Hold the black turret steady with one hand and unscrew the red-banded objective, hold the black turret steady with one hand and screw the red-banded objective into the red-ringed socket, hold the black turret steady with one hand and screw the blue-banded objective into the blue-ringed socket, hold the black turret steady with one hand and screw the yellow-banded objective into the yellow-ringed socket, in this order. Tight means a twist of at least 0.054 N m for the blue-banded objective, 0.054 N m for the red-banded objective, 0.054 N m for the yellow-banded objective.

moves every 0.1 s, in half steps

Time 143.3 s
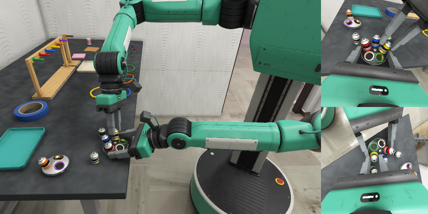C533 R467607371507594466482468407025e471530479 L467614364410541514515500599079e609577348

R502498502494404533500
R502498502494406533500e499496496
R502498500496412532500
R504496501496424528500
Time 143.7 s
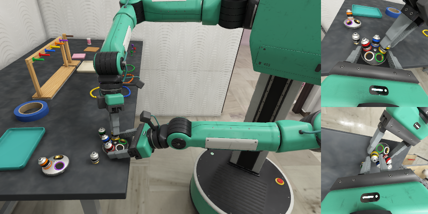C533 R467607371507594467549468419025e471529479 L467614364410541514515500599079e609577348

R504496501498454518500
R502496500499484506491
R502498500500502500500
R502498500501514494500
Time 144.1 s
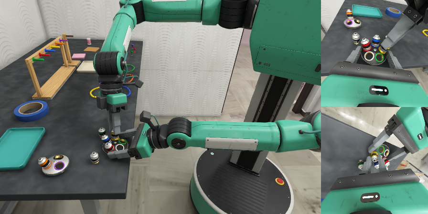C533 R467607371507594467560469426021e471530478 L467614364410541514515500599079e609577348

R502498500502548482500
R502498500506582473500
R502498500506598467500
R504498501505600464500
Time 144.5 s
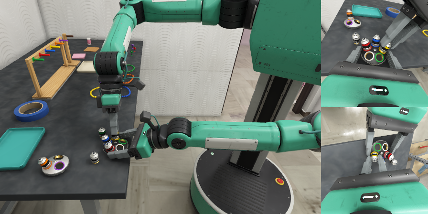C533 R467607371507594467502466406021e471530479 L467614364410541514515500599079e609577348

R502498500505600464500e499496496
R502498500507600465500
R502498500507600465500
R502498500507602465500
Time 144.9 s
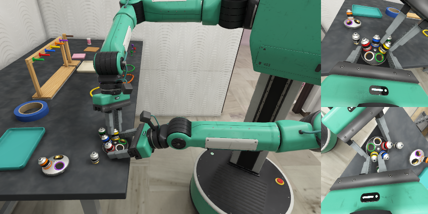C533 R467607371507594467432480430021e471530478 L467614364410541514515500599079e609577348

R502498500505602464500
R504498501505600464500
R504498501507600465500
R502498500507600465500e499498496
